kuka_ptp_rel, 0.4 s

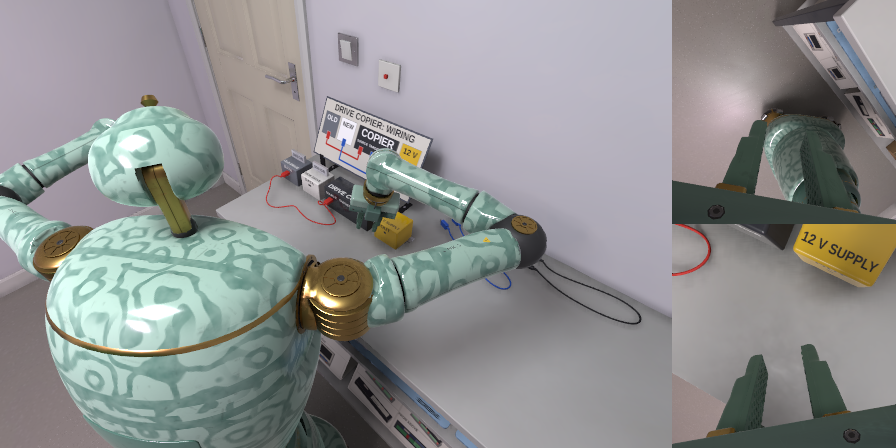R joints 106 65 -88 127 119 -94 88, 451 -231 135, 17 20 -97, 7 -98 -19, 30. L joints 108 76 -90 104 136 -106 63, 472 383 138, 1 -21 -98, 1 -98 21, 30. Torso joints 232. Base. Camera -221 -322 779, 71 18 -68, 20 -98 -5

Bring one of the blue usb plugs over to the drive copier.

R: PTP_REL {A1 -3.01, A2 5.44, A3 1.75, A4 -14.51, A5 4.44, A6 -5.99, A7 -26.84}
